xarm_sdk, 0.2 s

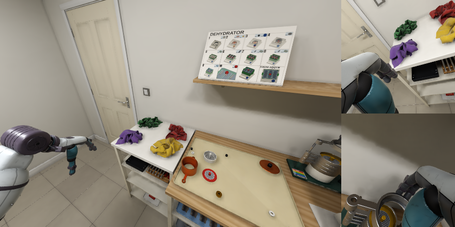R 755 -725 281, 9 -5 -99, 86 -49 10, 96, tips 21 -2 154, 33 114 155, 9 114 154. L 418 551 212, 0 0 -100, -98 -18 0, 119, tips 21 14 152, 30 -130 154, 6 -130 154. Base. Camera 133 22 685, 86 22 -47, 25 -97 0
right.set_servo_cartesian([755.0, -725.0, 280.9, 174.2, 0.2, 60.3])
right.set_gripper_position(686)
right.move_thumb(21.1, -2.2, 154.0)
right.move_index(33.2, 114.3, 154.9)
right.move_middle(8.7, 114.1, 154.4)
left.set_servo_cartesian([417.7, 550.8, 211.8, -179.9, 0.2, -79.8])
left.set_gripper_position(850)
left.move_thumb(21.4, 13.5, 151.9)
left.move_index(29.9, -129.6, 153.6)
left.move_middle(5.8, -130.1, 154.5)
base.move(0.0, 0.0, 0.0)

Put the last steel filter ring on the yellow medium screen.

right.set_servo_cartesian([773.1, -743.6, 272.7, 173.8, 0.3, 59.9])
right.set_gripper_position(580)
right.move_thumb(22.3, 21.9, 155.4)
right.move_index(32.7, 102.7, 155.5)
right.move_middle(8.2, 100.9, 153.4)
left.set_servo_cartesian([418.2, 551.4, 211.5, -179.9, 0.2, -79.8])
